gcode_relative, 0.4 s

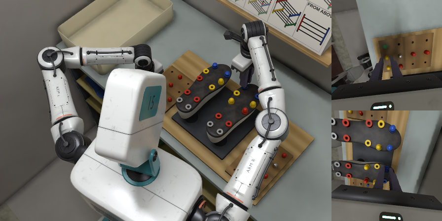R 589 -76 200, 0 0 -100, 97 -24 0, 16. L 439 249 66, -1 0 -100, 97 -24 -1, 25. Base. Camera -190 -328 1344, 40 33 -85, 52 -85 -8

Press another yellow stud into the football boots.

T1 G91 G1 X0.0 Y-0.1 Z-1.2 A0.0 B0.0 C0.0 S0.0
T2 G91 G1 X-0.1 Y0.0 Z-1.5
